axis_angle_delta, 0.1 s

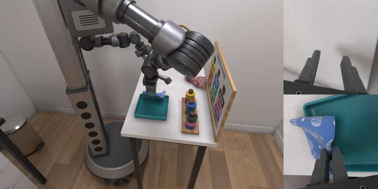R 289 -190 869, 10 25 -96, -36 -89 -27, 8. L 364 196 849, 46 -8 -88, -70 57 -42, 37. Base. Camera 122 -893 1451, 11 77 -63, 98 -19 -6

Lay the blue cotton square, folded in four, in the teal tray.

right position: -0.4 -0.9 -0.6; rotation: 0.90 -0.43 0.00 2.7; gripper: 0.4
left position: 0.0 0.0 0.0
